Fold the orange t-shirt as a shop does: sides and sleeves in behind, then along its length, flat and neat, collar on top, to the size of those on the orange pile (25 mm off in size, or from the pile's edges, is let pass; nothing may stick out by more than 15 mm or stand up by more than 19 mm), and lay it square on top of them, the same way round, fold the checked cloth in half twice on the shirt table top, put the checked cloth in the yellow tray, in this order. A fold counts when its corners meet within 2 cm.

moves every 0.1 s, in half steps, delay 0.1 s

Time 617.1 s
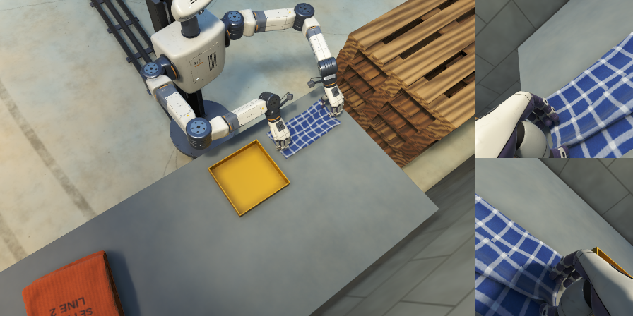C566 R556797402498600502557502418040t515519624i521574625m504574626r488575621l473577609e470744380 L616797443499600502444498583041t515481624i521426625m504425625r488425621l473423609e585750544

R501498497508500505500 L501500497509500507500e504488484
R501498497510500506500 L503500498510500506500
R501498497510500506500 L503500498508500505500
R501500497508500505500 L501500497508500505500
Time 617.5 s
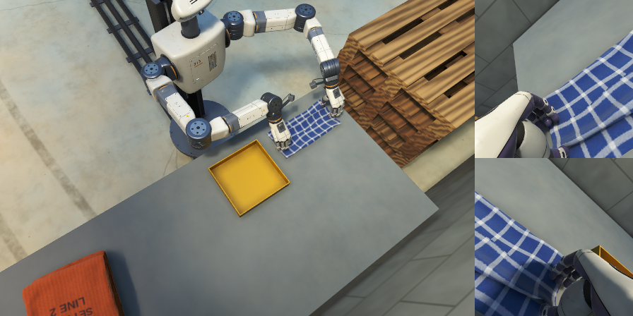C566 R556797402495600507557509418040t515519624i521574625m504574626r488575621l473577609e470745380 L616797443495600507444491582041t515481624i521426625m504425625r488425621l473423609e586748540

R502500499505500504500 L502500499506500503500
R500500500504500502500 L502500499504500502500
hold
L500500500501500502500
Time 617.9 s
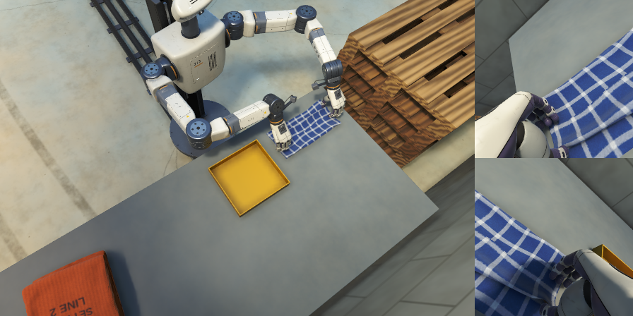C566 R556797402492599512556514419040t515519624i521574625m504574626r488575621l473577609e471745380 L616797443492599512444486582041t515481624i521426625m504425625r488425621l473423609e586748538

hold
hold
hold
R500502500 L500502500
L500504500499500498500
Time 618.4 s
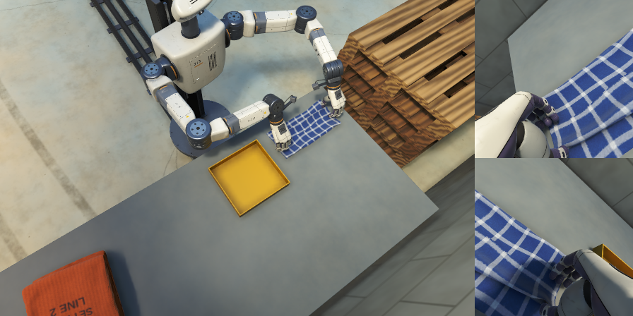C566 R556797402492599512556514419040t515519624i521574625m504574626r488575621l473577609e470745380 L616797443492599512444485582041t515481624i521426625m504425625r488425621l473423609e586748537

R502504499 L501506502
R502504499
L500502500
hold
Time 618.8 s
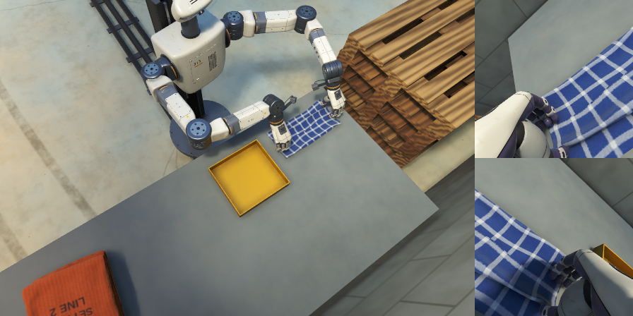C566 R557798401492599512556514419040t515519624i521574625m504574626r488575621l473577609e471745380 L617798443492599512444486582041t515481624i521426625m504425625r488425621l473423609e586748538

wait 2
R499500503 L499500503
R498500504 L498500504
R495500508498500501500 L495500508500498500500
R493500509 L493500509
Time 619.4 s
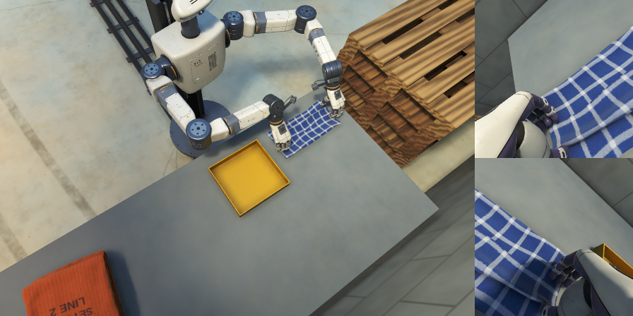C566 R556798402492599512556514419040t515519624i521574625m504574626r488575621l473577609e471745380 L616798443492599512444486582041t515481624i521426625m504425625r488425621l473423609e586748538

R493500511 L493500511
R493502511 L493500511
R492502514 L491500512
R492500514 L491500512
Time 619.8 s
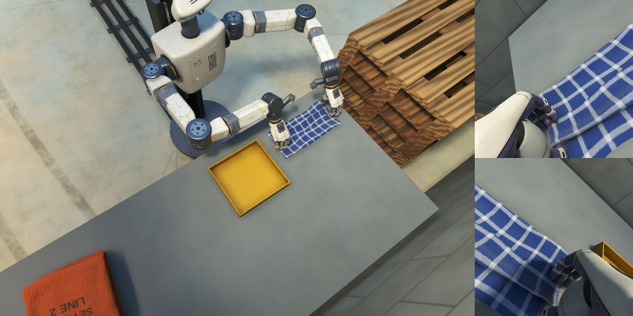C566 R555798404492599511556514418040t515519624i521574625m504574626r488575621l473577609e471745380 L615798445492599511443486581041t515481624i521426625m504425625r488425621l473423609e586748540

R491500512 L492500514
R491500512 L492500514
R491500512 L491500512
R492500514 L491500512
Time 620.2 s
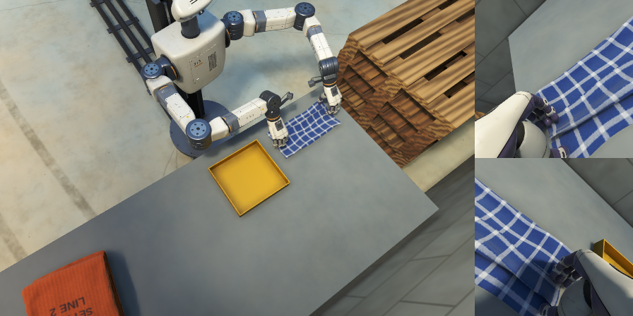C566 R553798406492599511556514418040t515519624i521574625m504574626r488575621l473577609e470746379 L613798448492599511443486581041t515481624i521426625m504425625r488425621l473423609e585748543

R492500514 L489500513
R492500514e500492500 L492500514
R491500512 L493500511
R492500510 L493500509
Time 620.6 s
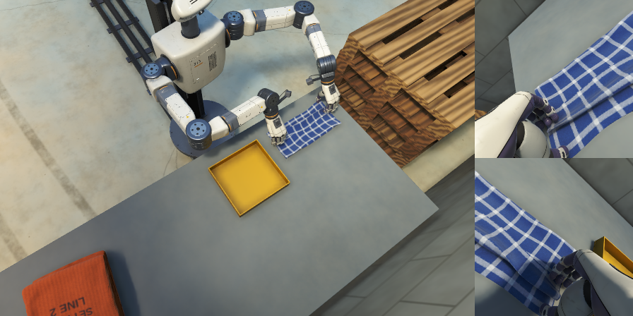C566 R551798409492599511556514418040t515519624i521574625m504574626r488575621l473577609e470745379 L611798451492599511443486581041t515481624i521426625m504425625r488425621l473423609e584748546

R494502506 L495502508
R498500504 L496500505
L498500504
hold
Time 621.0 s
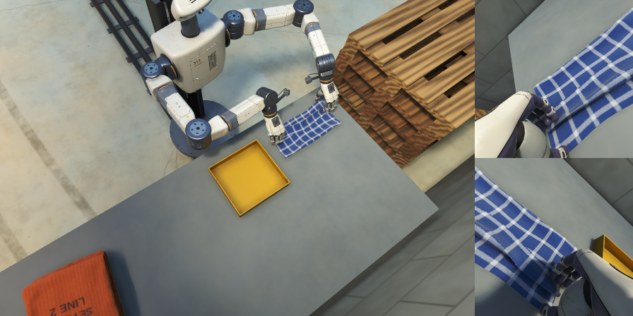C566 R550798411492599511556514418040t515519624i521574625m504574626r488575621l473577609e470745379 L610798452492599511443486581041t515481624i521426625m504425625r488425621l473423609e584748548

hold
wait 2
L501498497
L501494497
L502492496
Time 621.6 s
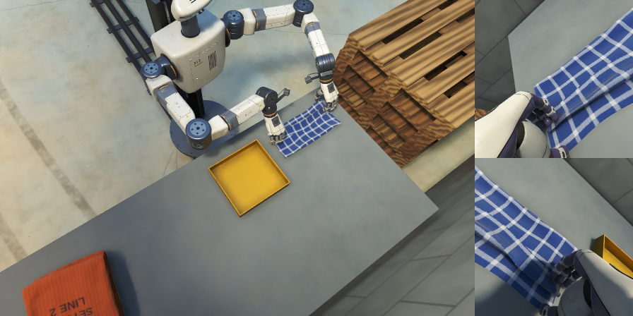C566 R550798411492599511556514418040t515519624i521574625m504574626r488575621l473577609e470745379 L610798452492599512443486581041t515481624i521426625m504425625r488425621l473423609e584748548

L503494494
L507498491500502500500
L507500489
L508500490
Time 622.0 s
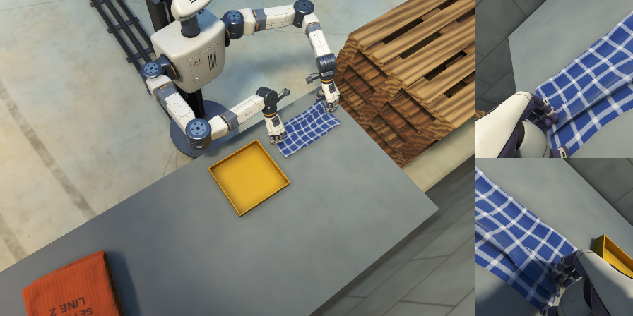C566 R550798411492599511556514418040t515519624i521574625m504574626r488575621l473577609e470745379 L611797451492599512444486582041t515481624i521426625m504425625r488425621l473423609e584747547

L506500490
L507502491
L504506495
L502508499
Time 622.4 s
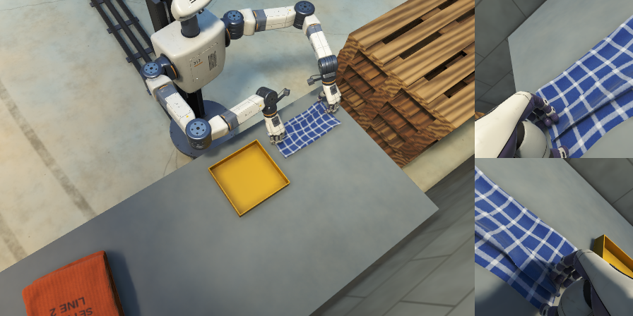C566 R550798411492599511556514418040t515519624i521574625m504574626r488575621l473577609e470745379 L612797449492599512444486582041t515481624i521426625m504425625r488425621l473423609e585748544

L500508500
hold
L500502500
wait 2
L498500501
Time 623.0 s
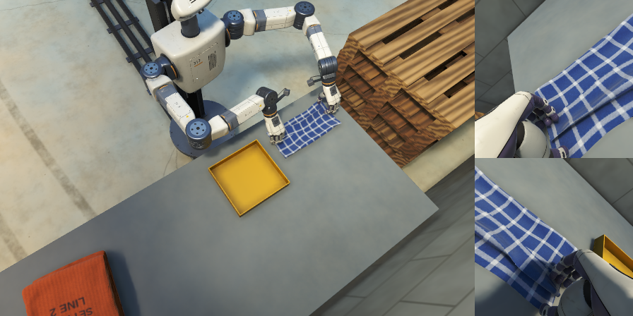C566 R550798411492599511556514418040t515519624i521574625m504574626r488575621l473577609e470745379 L612798449492599512444486582041t515481624i521426625m504426625r488425621l473423609e585748544

R498500501 L498500504
R498500504 L497500506
R496500505502500499500 L495502508
R495500508 L493502509
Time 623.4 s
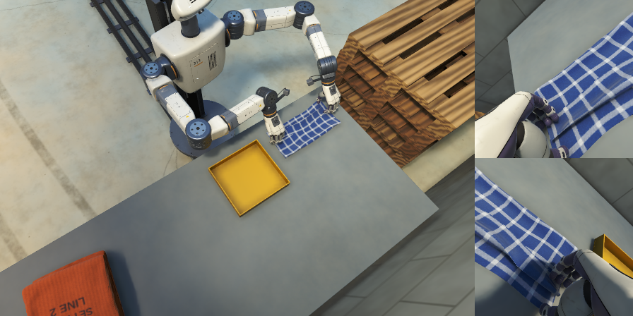C566 R550798411492599511556514418040t515519624i521574625m504574626r488575621l473577609e470745379 L612798450492599512444486582041t515481624i521426625m504426625r488425621l473423609e585748545

R495500508 L491500512
R496500509 L491500512
R496500509 L492500514
R495500508 L492500514
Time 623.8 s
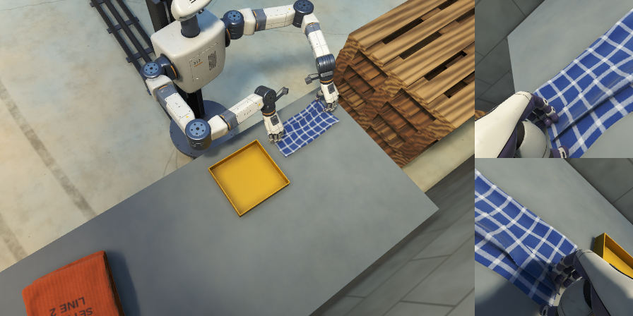C566 R549798413492599512556514419040t515519624i521574625m504574626r488575621l473577609e470745379 L610798452492599511444486582041t515481624i521426625m504426625r488425621l473423609e584748547

R495500508 L491500512
R495500508 L491500512
R494500510 L491502512
R494500510 L492502514501498502500
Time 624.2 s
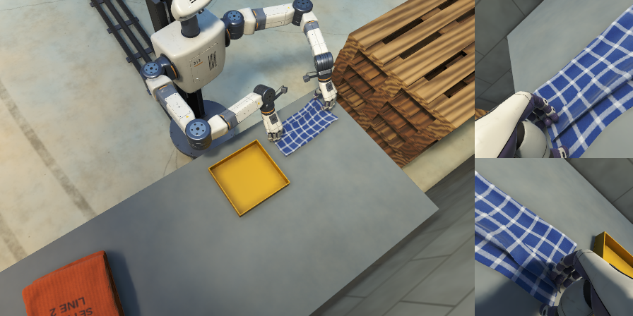C566 R548798414492599512556514419040t515519624i521574625m504574626r488575621l473577609e470745379 L608798454492599511444486582041t515481624i521426625m504426625r488425621l473423609e583748550

R494500510 L491500512
R494502510 L491500512
R493502511 L491500512
R491500512 L492500514
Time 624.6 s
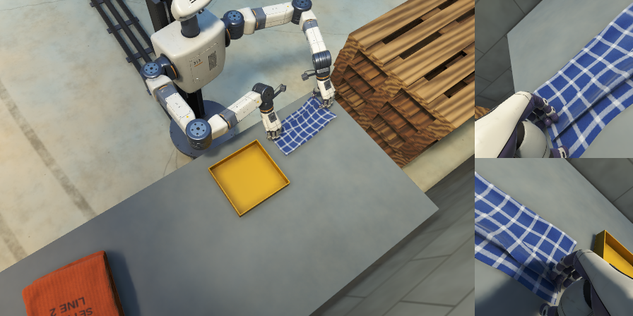C566 R547798417492599512556514419040t515519624i521574625m504574626r488575621l473577609e470745379 L606798457492599512444486581041t515481624i521426625m504426625r488425621l473423609e582748553

R493500511 L492500514
R494500510 L493500511
R496500509 L493502509
R495500508 L497502506
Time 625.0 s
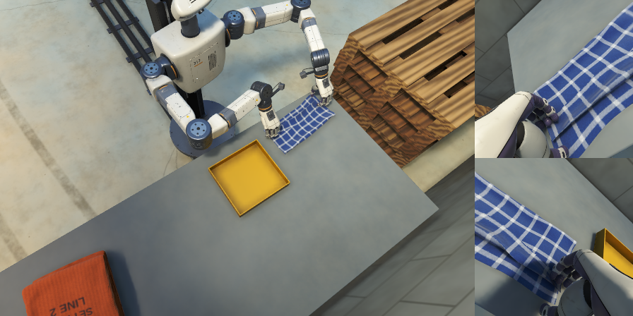C566 R545798419492599512556514419040t515519624i521574625m504574626r488575621l473577609e471746380 L605798459492599512444486581041t515481624i521426625m504426625r488425621l473423609e581748556

L498500504
R498500501 L499500503
R500500500
hold
hold
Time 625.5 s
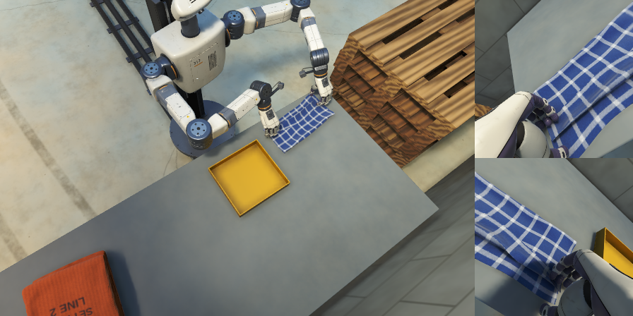C566 R545798420492599512556514419040t515519624i521574625m504574626r488575621l473577609e471746380 L604798460492599512444486581041t515481624i521426625m504426625r488425621l473423609e581748557

R500498500 L500498500
R500494500 L500494500
R500488500 L500488500497502499500
R501486502 L500486500
R501490502 L500488500
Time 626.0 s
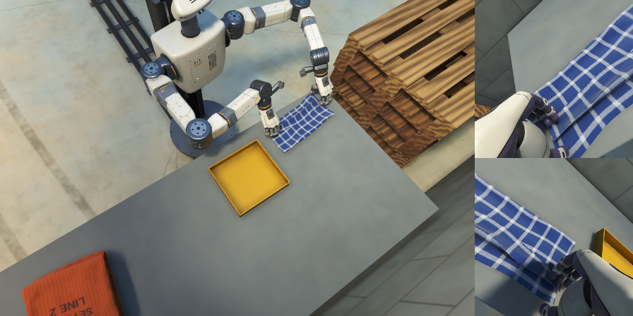C566 R545796420492599512556514419040t515519624i521574625m504574626r488575621l473577609e471745380 L604797460492599511444486582041t515481624i521426625m504426625r488425621l473423609e581748557

L500494500
R500498500
hold
hold
R501500497498502501500t500505500i500496500m500495499r500495500l500495500 L502500499t500494500i500505500m500504500r500505500l500505500
